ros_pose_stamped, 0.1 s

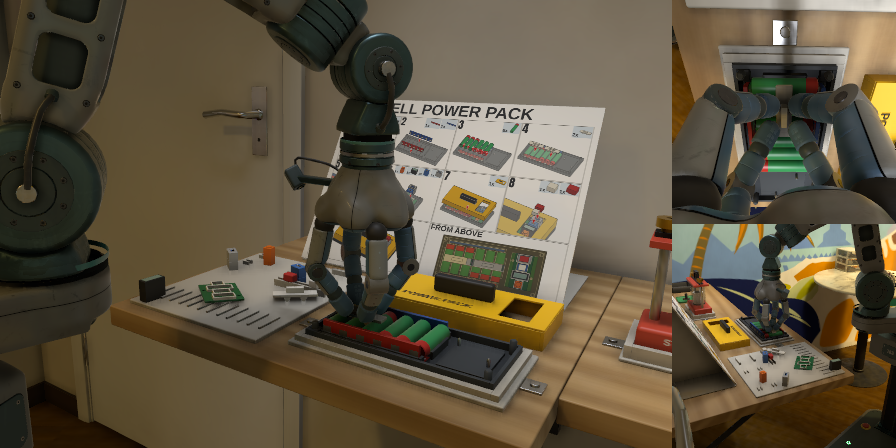R 376 -363 848, 2 1 -100, 46 -89 0, 19, tips 0 -19 157, 19 0 157, 0 19 158, -19 0 158. Base. Camera -248 -485 1095, 94 23 -24, 24 -97 2
pose: {position: {x: 0.3764, y: -0.3634, z: 0.8475}, orientation: {x: -0.972, y: -0.236, z: -0.013, w: 0.002}}
gripper: {position: 0.0192}
thumb: {thumb_x: 0.0000, thumb_y: -0.0188, thumb_z: 0.1570}
index: {index_x: 0.0191, index_y: 0.0000, index_z: 0.1571}
middle: {middle_x: 0.0000, middle_y: 0.0194, middle_z: 0.1576}
ring: {ring_x: -0.0193, ring_y: 0.0000, ring_z: 0.1575}
base: {forward: 0.0000, left: 0.0000, turn_left: 0.000}

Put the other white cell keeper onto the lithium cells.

pose: {position: {x: 0.3801, y: -0.3603, z: 0.8554}, orientation: {x: -0.970, y: -0.245, z: -0.006, w: -0.005}}
gripper: {position: 0.0189}
thumb: {thumb_x: 0.0000, thumb_y: -0.0189, thumb_z: 0.1572}
index: {index_x: 0.0187, index_y: 0.0000, index_z: 0.1573}
middle: {middle_x: 0.0000, middle_y: 0.0196, middle_z: 0.1575}
ring: {ring_x: -0.0195, ring_y: 0.0000, ring_z: 0.1576}
